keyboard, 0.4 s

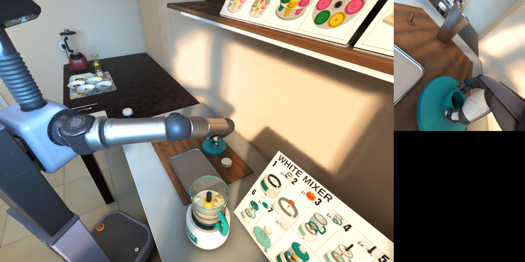R 87 686 764, 0 100 0, -26 0 97, 35, tips 13 14 104, 20 61 105, 5 62 105, -8 34 53. Base. Camera 726, 0 62 78, 100 1 0

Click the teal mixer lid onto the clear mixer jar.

> r45 e9 x15 thumb 0 1 0 index 0 -2 1 middle 0 -2 0 ring 0 0 -1
